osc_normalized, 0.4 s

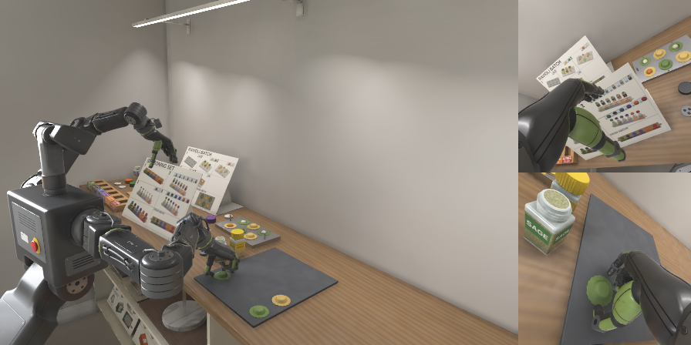R 337 -408 16, 1 -1 -100, 86 -51 1, 36, tips 15 12 112, 15 81 113, 6 44 74, -10 40 66, -21 39 59. L 426 -12 318, 0 0 -100, -100 0 0, 96, tips 15 12 123, 21 -106 124, 4 -106 125, -13 -107 122, -28 -104 102. Base. Camera -457 -1135 645, 78 58 -25, 60 -80 3

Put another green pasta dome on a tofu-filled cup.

[0.001, 0.001, -0.070, 0.000, 0.000, 0.000, 0.41, 0.003, 0.026, -0.031, 0.002, -0.024, -0.031, 0.000, 0.000, 0.000, 0.000, 0.000, 0.000, 0.000, 0.000, 0.000, -0.004, 0.003, 0.002, 0.000, 0.000, 0.000, -1.00, 0.000, 0.000, 0.000, 0.000, 0.000, 0.000, 0.000, 0.000, 0.000, 0.000, 0.000, 0.000, 0.000, 0.000, 0.000, 0.000, 0.000, 0.000]
